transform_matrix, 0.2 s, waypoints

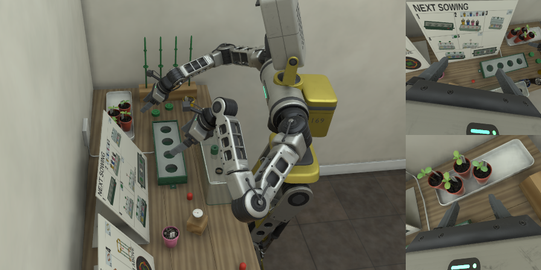R 568 -289 108, 64 -5 -77, -9 -100 0, 68. L 412 195 335, 61 -18 -77, -29 -96 0, 110. Base. Camera 417 1200 1231, -6 -75 -65, -100 3 5
right matrix: 0.765 -0.087 0.639 0.568 -0.068 -0.996 -0.055 -0.289 0.641 -0.002 -0.768 0.108; gripper: 0.068
left matrix: 0.737 -0.291 0.611 0.412 -0.225 -0.957 -0.183 0.195 0.638 -0.003 -0.770 0.335; gripper: 0.110
base: 0.000 0.000 0.000

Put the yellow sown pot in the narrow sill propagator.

right matrix: 0.767 -0.085 0.636 0.567 -0.065 -0.996 -0.055 -0.287 0.639 0.001 -0.770 0.110
left matrix: 0.730 -0.298 0.615 0.410 -0.231 -0.954 -0.189 0.196 0.643 -0.004 -0.766 0.336
base: -0.048 -0.003 0.149
